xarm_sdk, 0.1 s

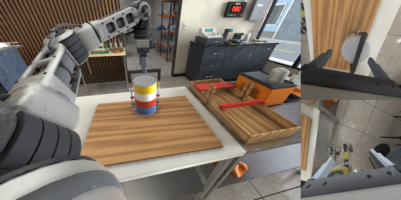R 313 -255 386, 0 0 -100, 0 -100 0, 110. L 464 466 291, 1 0 -100, 59 81 0, 110. Base. Head 44 35. Camera 103 62 473, 59 57 -57, 70 -71 0
right.set_servo_cartesian([313.4, -254.8, 385.8, -180.0, 0.0, 0.0])
right.set_gripper_position(850)
left.set_servo_cartesian([463.6, 465.7, 291.2, 179.8, 0.3, 143.7])
left.set_gripper_position(849)
base.move(0.0, 0.0, 0.0)
head.move(44.4, 35.0)

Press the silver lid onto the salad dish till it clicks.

right.set_servo_cartesian([313.2, -254.7, 385.8, -180.0, 0.0, 0.0])
left.set_servo_cartesian([426.2, 443.7, 306.9, 180.0, 0.1, 143.8])
left.set_gripper_position(850)
base.move(-0.1, 0.0, 0.0)
head.move(44.3, 34.9)
